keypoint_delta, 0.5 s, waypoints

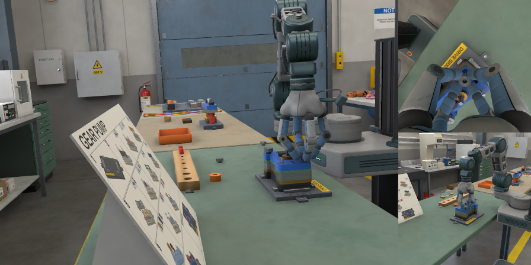R 250 223 970, 1 100 0, -100 1 -5, 20, tips 0 -19 157, 20 0 156, 0 19 157, -19 0 157. Base. Camera 1177, -1 16 99, 100 6 0

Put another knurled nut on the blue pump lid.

R500500499471501476526500524t500510496i486499493m499485493r513499494 B500500500
